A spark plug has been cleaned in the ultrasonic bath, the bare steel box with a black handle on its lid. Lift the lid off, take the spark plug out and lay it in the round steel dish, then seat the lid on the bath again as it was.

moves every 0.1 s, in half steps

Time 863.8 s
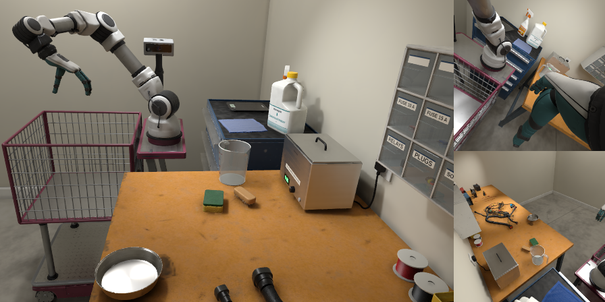C523 R362579561500600500599500514096t515488623i521606624m504606625r487607622e366526643

R499498503t500501500i500499500m500499500r500499500
R513498499t500512501i500488501m500488500r500488500
R536498495t500511501i500487501
R567500492t500514501i500487501m500488500r500489500
R590500488502500499500t500513500i500488500m500488500r500489500e538470499
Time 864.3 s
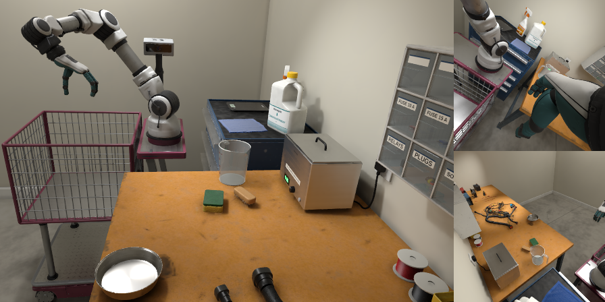C523 R372579559500600500599500514075t515502624i521591626m504593625r488594622e368524643

R605500486t500513500i500489500m500488500r500488500e547466494
R609500486502500499500t500512500i500490500m500488500r500488500
R609500486t500502500i500500499m500499500r500493500
R607498485502500499500t500509499i500496499m500498499r500494500e543474487
R607498485t500502500i500496500m500495500e546474483
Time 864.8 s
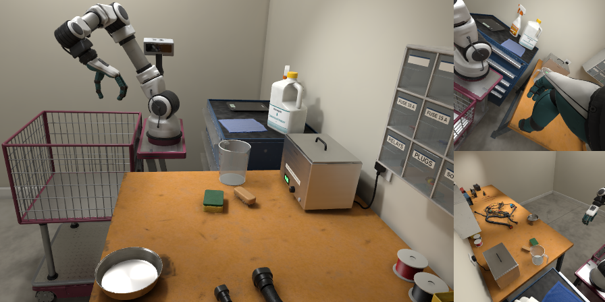C523 R401580555499600502599500515051t515516624i521580625m504582625r488579622e381516640

R608500487t500503500m500495500e542478481
R609500486502500499500i500500501m500499500e541480479
R607498485t501512498i500494499m500499499e541482474
R608498484t500501500i500499500m500499500e541482472
R608500487500500500500t500507499i500495499m500496500e541484472
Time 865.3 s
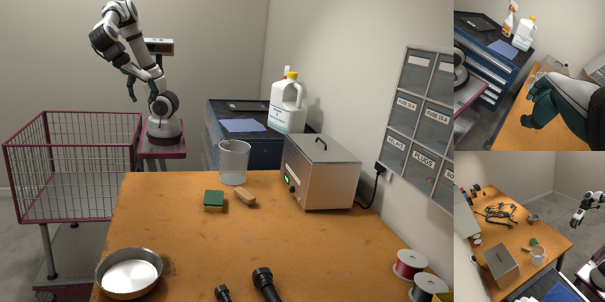C523 R431580551499600504599501515040t515522624i521575625m504578625r488578622e392510634

R609500486502500499500t499494501i500503501m500499501e543484466
R611500485i500502500e546486464
R607500485e548488463
R607498485502500499500
R608498484
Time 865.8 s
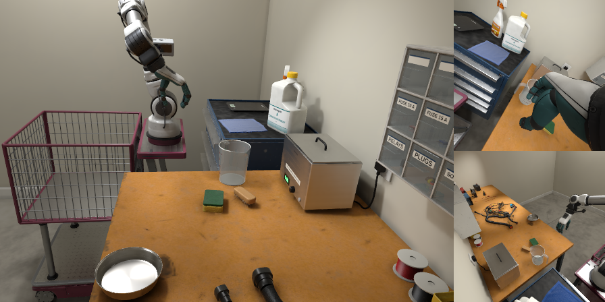C523 R461581547498600506599501515045t514517624i521577625m504577626r488578622e405506625

R608500484
R608500484
R604498484502500499500
R608498484e521512432
R608500484e524516429
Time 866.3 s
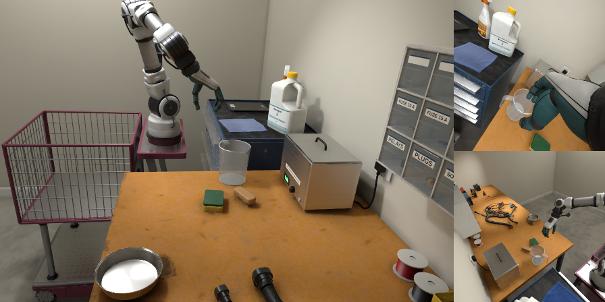C523 R491581542498600507599501515045t514517624i521577625m504577626r488578622e413508610

R611500485e527520427
R608498484502500499500e532522424
R607498485e542526425
R609498486e550528426
R608498487e556530429
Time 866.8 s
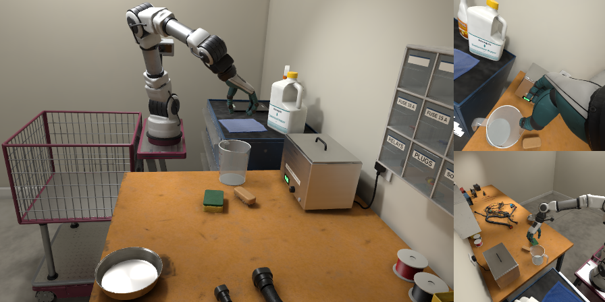C523 R520582538498600509599501515045t514517624i521577625m504577626r488578622e423514590

R607500485501500497500e563534434
R608500484502498499500e572536436
R609498486e579540441
R609498486e583542448
R609498486e588546452
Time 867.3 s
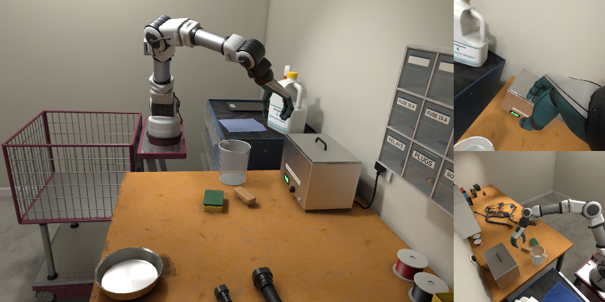C523 R550583534498599510599501516045t514517624i521577625m504577626r488578622e443524575

R607500485502500499500
R607500485e592566452
R606508483
R602514485e598578467
R585518491502500499500e585572475
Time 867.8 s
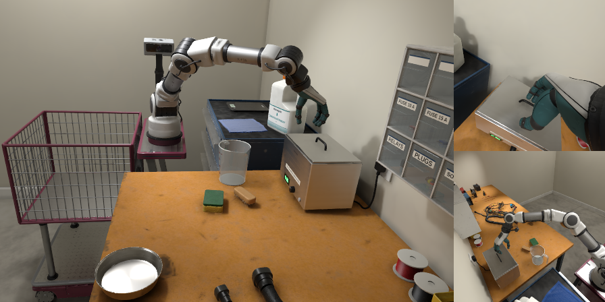C523 R579586529497599512599501516045t514517624i521577625m504577626r488578622e468541564

R561518493
R535510496
R511502498
R500496500
R498496501
hold
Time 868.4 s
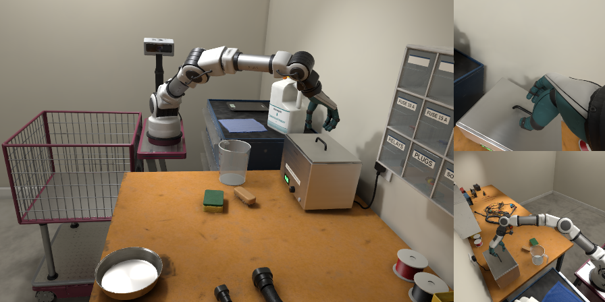C523 R586588528498599512599500516045t514517624i521577625m504577626r488578622e478549562

hold
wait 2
R498494504
R495492503
R495492503
hold
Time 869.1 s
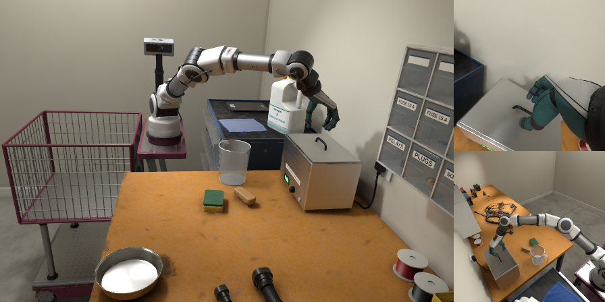C523 R585588528498599512599500516045t514517624i521577625m504577626r488578622e478548562

hold
R506510499t501506500i500495500m500494500r500495500
R516526496500502500500
R519542494m500494500r500495500
R516550496t500504500i500496500m500494500r500495500
R510546497t500504500i500496500m500494500r500495500
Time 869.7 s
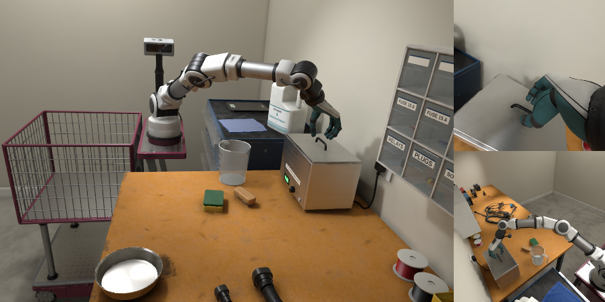C523 R589597527498599512599500515033t515523624i521571625m504570626r488572622e481553561

R503534501t500504500i500496500m500494500r500495500
R497516502t500505500i500496500m500494500r500495500
R497502502t500505500i500496500m500494500r500495500
Rt500505500i500496500m500494500r500495500
Rt500505500i500495500m500494500r500494500
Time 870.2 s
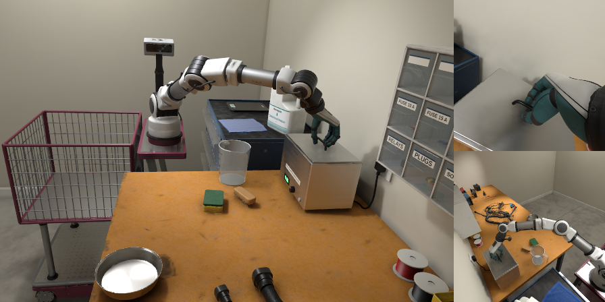C523 R590602527498599512599500515018t515530625i521565625m504560626r488564622e481555559

Rt500505500i500495500m500494500r500494500
Rt500505500i500495500m500494499r500494500
Rt499505500i500495500m500494499r500494500
Rt499505500i500495500r500494500
Rt500505500i500495500m500499500r500495500
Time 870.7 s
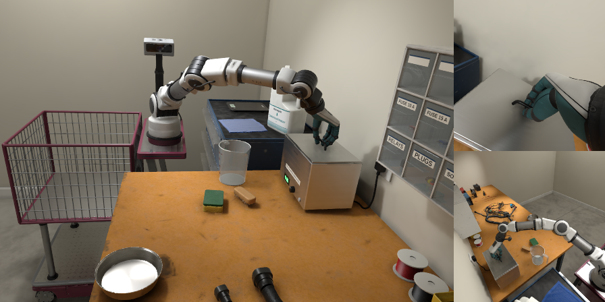C523 R590602527498599512599500515003t515537625i521557625m504552625r488554622e481555559

Rt500506500i500495500m500501500
Rt500500499i500495500r500499499
Rt500506498i500498499m500498499r500498499
Rt501512495i500495497m500496498r500497499
Rt502518494i499493496m500495498
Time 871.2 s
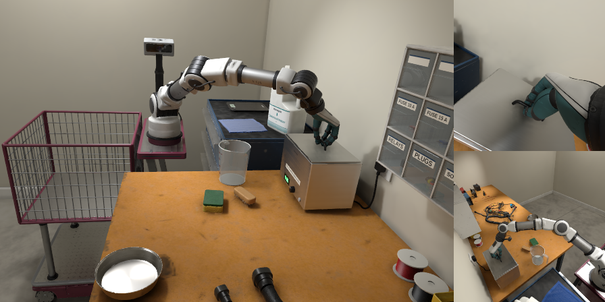C523 R590602527498599512599500515000t515540624i521554625m504551625r487552622e481555559

R497490502m500495498r501497499
R497470502t501514495i499491497r501497499
R494448497499502498500t501512495i500490496
R481436479499510498500
R463440456500520500500
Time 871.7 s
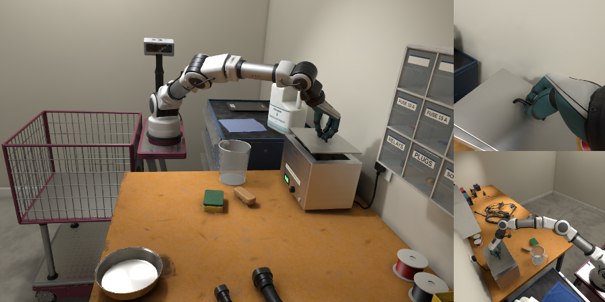C523 R588594525499599512599500512000t515542624i522554625m504549624r488550622e481553560

R447460436500530500500
R437480423500534500500
R433492416500536500500
R433496416498538501500e453498478
R432496417498538501500e453502478
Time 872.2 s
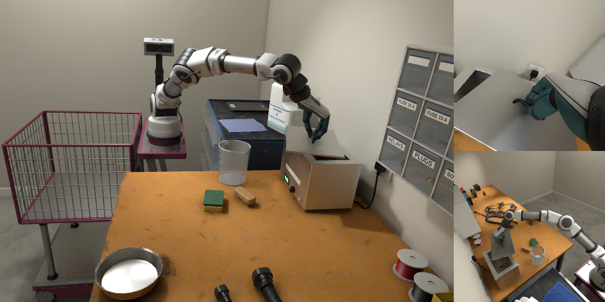C523 R574589504502599512598500482000t515542623i522553625m504549624r488550622e469549557

R432496417499536498500
R433494416499536498500
R435494419500536500500e476510486
R433494416498538501500e479514484
R432496414498538501500e482520480
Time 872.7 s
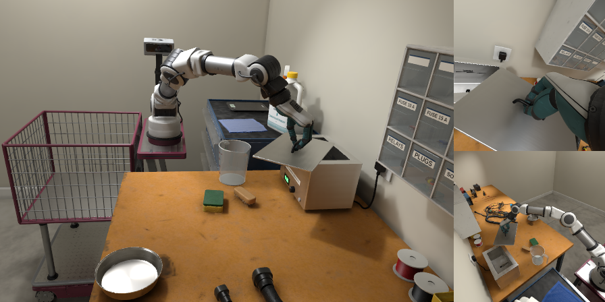C523 R556589481506599511586500450000t515542623i522553625m504549624r488550622e460550553

R435500419500536500500
R435512419500536500500
R440534428498534501500e485530478
R449558439498528501500
R464582458500518500500
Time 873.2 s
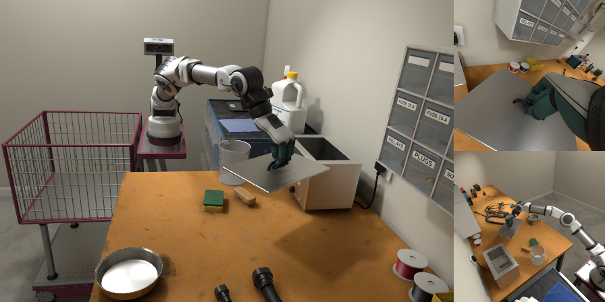C523 R541597460509599508567500425000t515542623i522553625m504549624r488550622e455557548

R478594478500512500500e474534475
R489602493
R496606500
R499604503
R498606504r500497499
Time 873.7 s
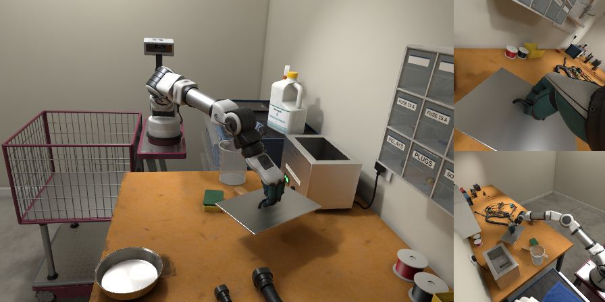C523 R539626457509599508562501422000t515542623i522553625m504549624r488550622e450565543

R499592503
R499582503
R498562501
R498540501
R498514501
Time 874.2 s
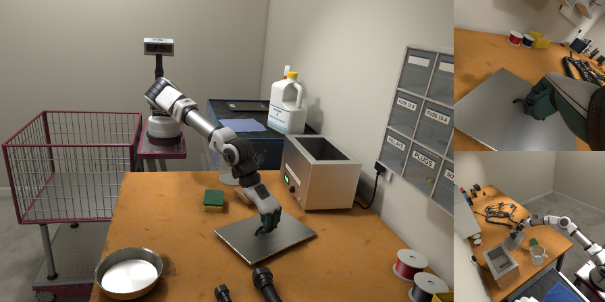C523 R539646456509599508563501422000t515542623i522553625m504549624r487549622e450573539

R499502503
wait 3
Rt500509497i499493497
R498492501t500503499i499498499m500499500r500499500
Rt500499500i500501500m500501500r500501500
R498488501t500497500i500503500m500504500r500504500
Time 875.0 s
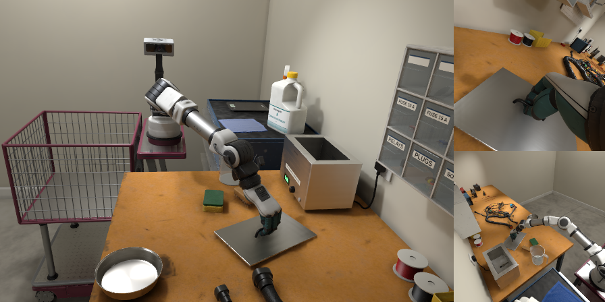C523 R539647456509599508563501422000t515541624i521554625m504549625r487550622e450573539

R498470504t500495500i501505500m500506500r500506500
R498446504t500482500i501519500m499521500r498522500
R503422510498502501500t501470500i500527500m499533500r500535499
R510408517498504501500t500467499i499526500m501535498r501531499
R521406532498508501500t500481500i499515500m501519500r502516499e512450525
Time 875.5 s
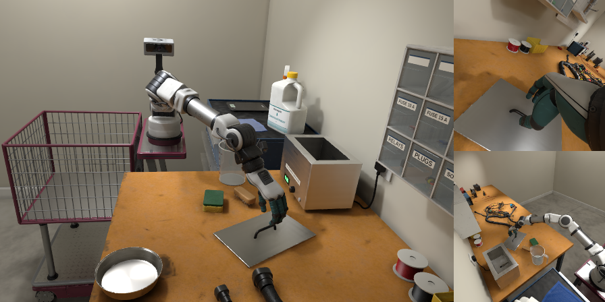C523 R541632458509599507561500421054t516513624i522581625m503582625r487583622e450566542

R527410542499512503500t499494500m501504500r501504500e517446529
R532410548499514503500e522450531
R534410552499514503500t500502500e522454531
R537412553499514503500
R537416553498514504500
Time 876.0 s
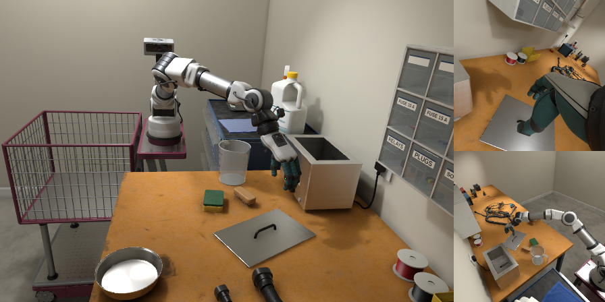C523 R549609470508600505551501414065t515507624i522586625m504587625r488587622e455551551

R541422559498514504500e532466532
R546432568498516504500e534470531
R552448574499516503500
R557458580499514503500e546480531
R557474580498514504500e545488527
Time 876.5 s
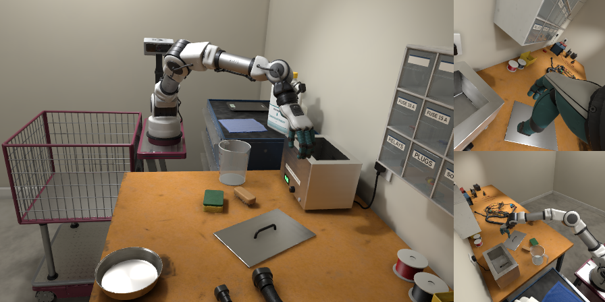C523 R563594488505600503539501408064t515507624i522586625m504587625r488587622e464542561

R559486584498514504500
R561492587499514503500e554496529
R559494584499514503500e554506522
R559500584499514503500e558510524
R561502587498514504500
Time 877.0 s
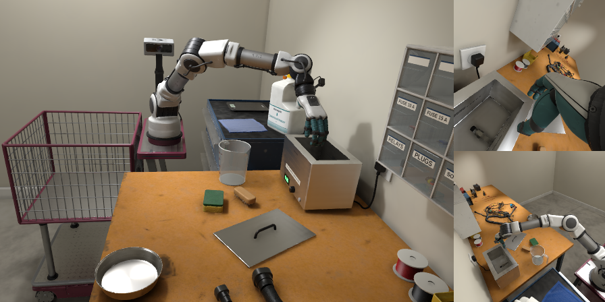C523 R579593510503600501526501404064t515507624i522586625m504587625r488587622e477541568

R555518579498514504500e561520522
R548532567499514503500e553530509
R533538546499510503500
R521530532499506503500
R507516517500504500500
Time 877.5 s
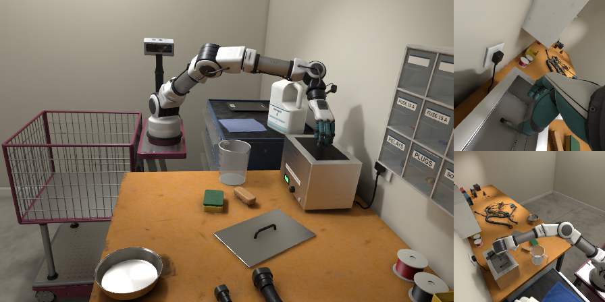C523 R590601525500600500516500401064t515507624i522586625m504587625r488587622e489545573

R501504506
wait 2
R497496502
hold
R497498502t500505500i499494500m500495500r500495500
R496514500
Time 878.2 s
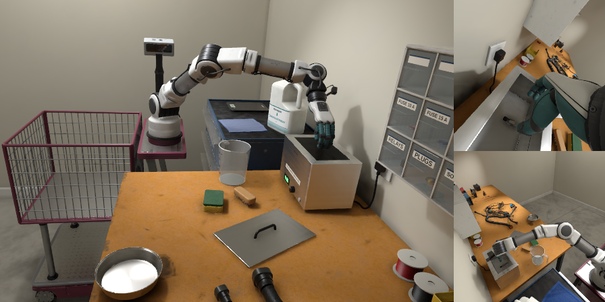C523 R591602526500600500515500401063t515508624i521585625m504586625r488586622e489546573

R493536500t500505500m500495500r500495500
R489556497t500505500i500495500m500495500r500495500
R487568498t500504500i500495500r500495500
R490572499t500504500i500495500m500496500r500495500e499534470
R494574501t500504500i500495500m500496500r500495500e503542468
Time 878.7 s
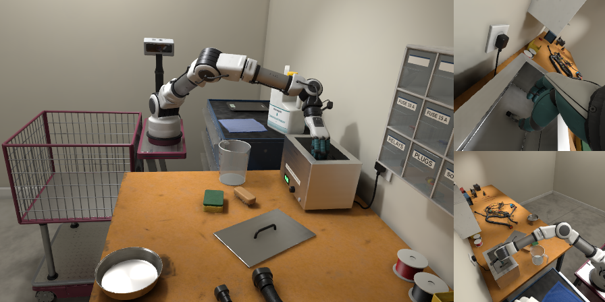C523 R589618525500600500515500401047t515515624i521576625m504578625r488578622e488550568

R496570500t500504500i500495500m500496500r500495500
R498566504500500500500t500504500i500495500m500496500r500495500
R497550502t500504500i500495500m500496500r500495500
R498534501t500504500i500495500m500496500r500495500
R498516501t500504500i500495500m500496500r500495500
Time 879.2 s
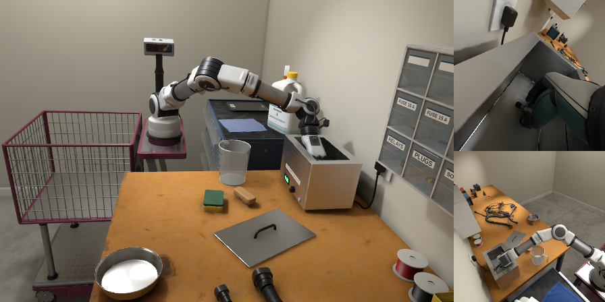C523 R588634524500600500515500401034t515521624i521569625m504572625r488570622e489557564

Rt500504500i500495500m500496500r500495500
Rt500504500i500495500m500496500r500495500
Rt500505500i500495500m500496500r500495500
Rt500505500i500495500m500496500r500495500
Rt500505500i500494500m500496501r500495500
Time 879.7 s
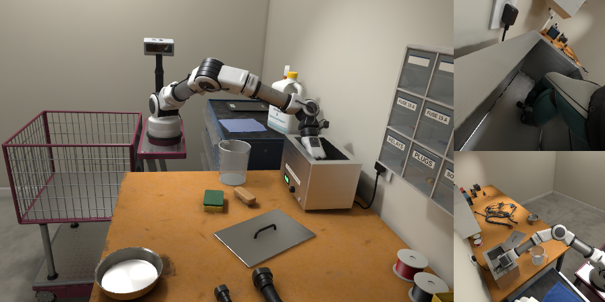C523 R589634524500600500515500401023t515526625i521563626m504566625r488562622e490557564

Rt500505500i500494500m500496501r500495500
Rt499505500i500493500m500495500r500495500
Rt499505500i500493500m500494500r500495500
Rt500501500i500497499m500494500r500495500
Rt500505498i500495498m500499499r500495500
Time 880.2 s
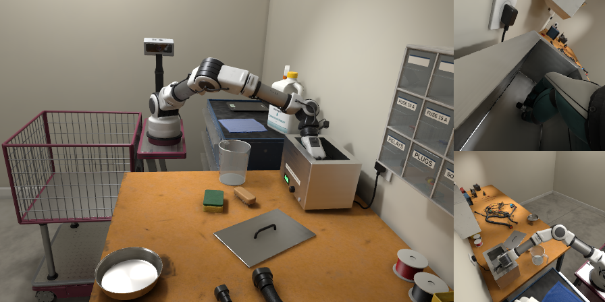C523 R589634524500600500515500401014t515530625i521557627m504559626r488555622e490557564

Rt501514496i500492497m500498498r500497500
R499496505t502522493i499488496m500497498r500497499
R503476505t502523492i499487495m500495498r500496498
R505452504i499486495
R504420502t501521493
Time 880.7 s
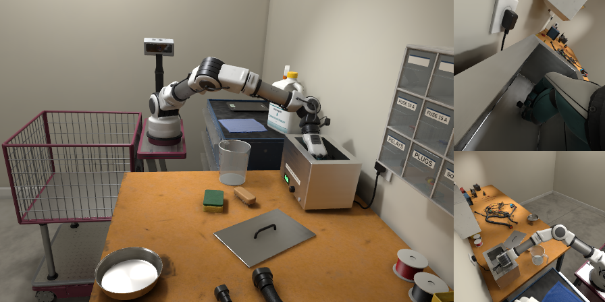C523 R589630525500600500515500401011t516532624i520557626m503559625r487553622e490556565

R501400502i500485494m501495498
R498386501
R497386502
R496388500
R490390494
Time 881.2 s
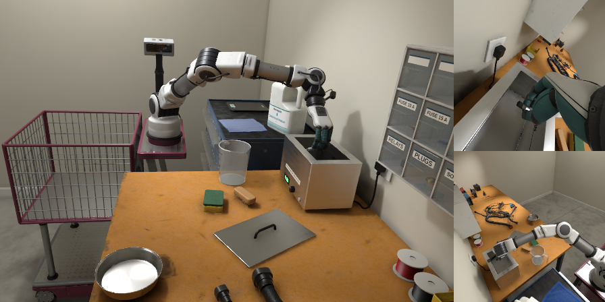C523 R590603525500600500515500401011t516532624i522557626m504558625r487552621e488548570

R464412474
R441440453497500499500
R424470440496500500500
R417490435496500500500
R417502435497500499500
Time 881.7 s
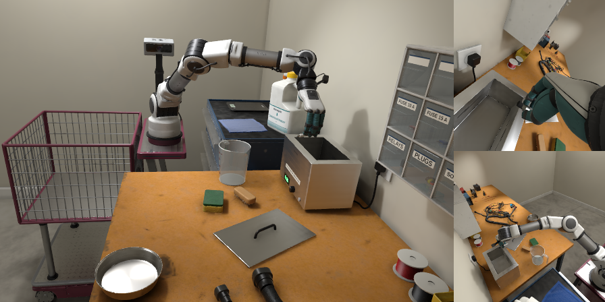C523 R575590512500600498515498401011t516532624i522557626m504558625r487552621e476541567

R413504432496500498500
R416504433495498499500
R415504431e438490485
R415508431497500499500
R416508433496500500500
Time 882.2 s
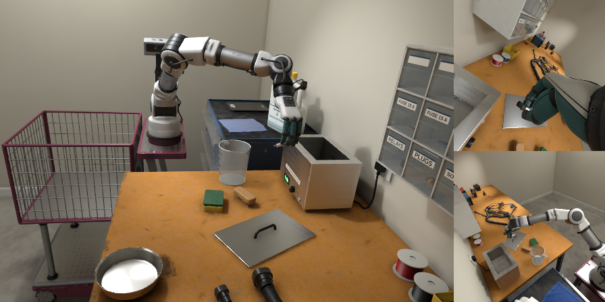C523 R553592493501600495516495401011t516532624i522557626m504558625r487552621e458538562

R418510434496500500500
R416514433496500500500
R416516433496500498500
R418516434496500498500
R417516432497500499500
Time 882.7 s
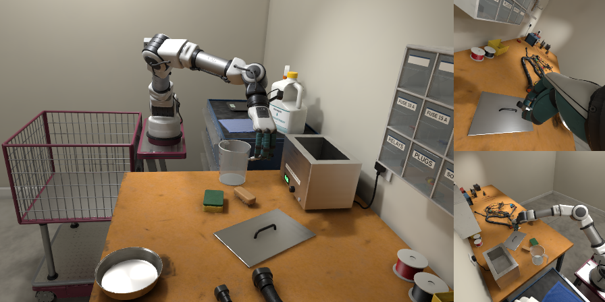C523 R532597475502600491516491402011t515532624i522557626m504558625r487552621e443539558

R417518432496500500500
R416518433495500499500
R417518435
R417516432496498500500
R417516432496498500500
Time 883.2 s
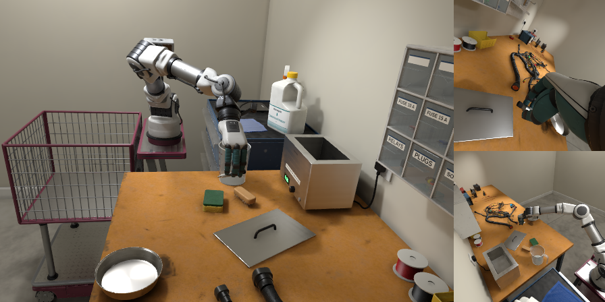C523 R511603456502599488517488402011t515532624i522557626m504558625r487552621e431545553

R416518430495500499500
R417518432
R418516434496500500500
R417516435495500499500i497485494
R418518434
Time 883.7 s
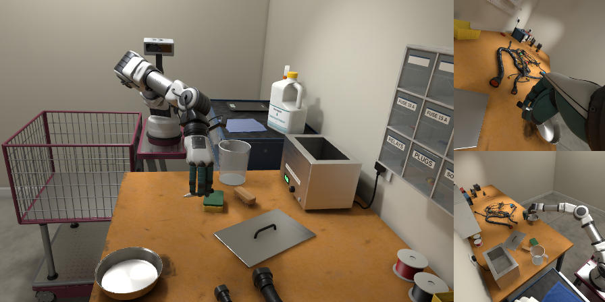C523 R489608437503599484517484403011t515532624i522557626m504558625r487552621e421554548

R418520434496500500500
R422526436496498500500
R420532437495500499500
R423544438495500499500
R428552442
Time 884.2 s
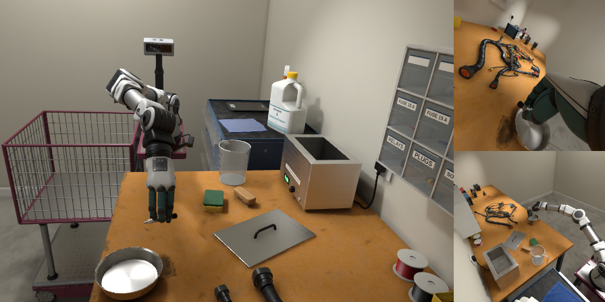C523 R469617419503598481517481403011t515532624i519557626m504558625r487551621e416569541

R435560447495500499500
R444560454
R455550466
R471536477497500499500
R485518490
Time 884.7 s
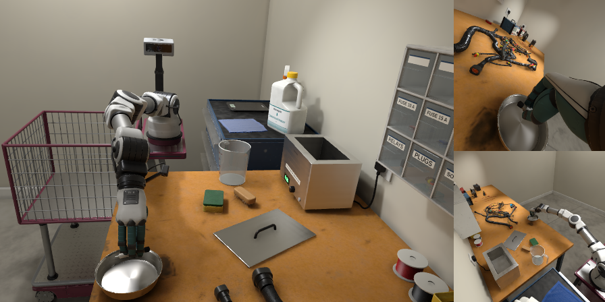C523 R456632408504598478518478404011t515532624i519557626m504558625r488551621e417585536

R492504498
hold
hold
hold
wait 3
R500498504
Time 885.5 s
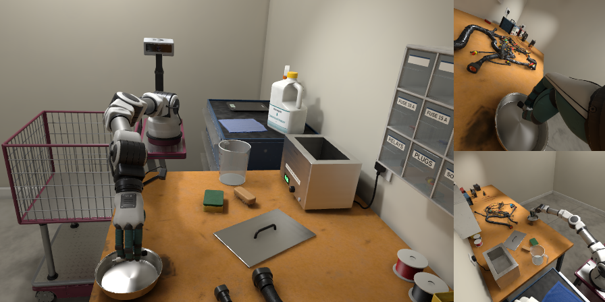C523 R455633407504597478517478404011t515532624i519557626m504558625r488551621e417586536

hold
hold
hold
R498510504
R496526505t502522492m500497499r501500500
R495540503
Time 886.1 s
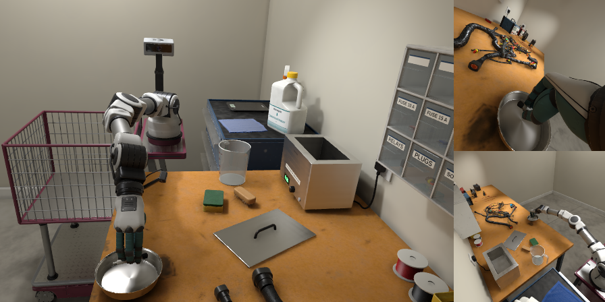C523 R455636407504597478517478404011t515532624i519557626m504558625r488551621e416587536

R497540502
R498534501
R498522501t502521493r500501500
R499510503
hold
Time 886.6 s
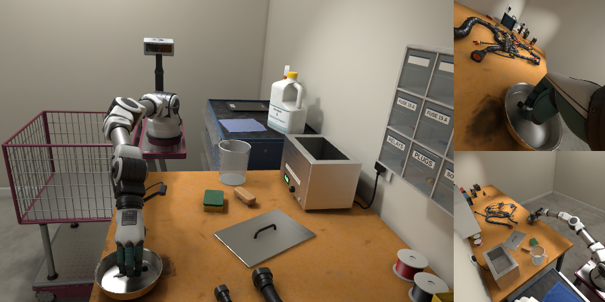C523 R455644407504597478517478404011t514532624i519557626m504558625r488552621e415591535

hold
hold
R498496501t501511497i501492497m500498499
R498494501t500500499i500499500m500499500
Rt500498500i499502500m500502500r500502500
R498488504t500496500i499504500m500504500r500504500
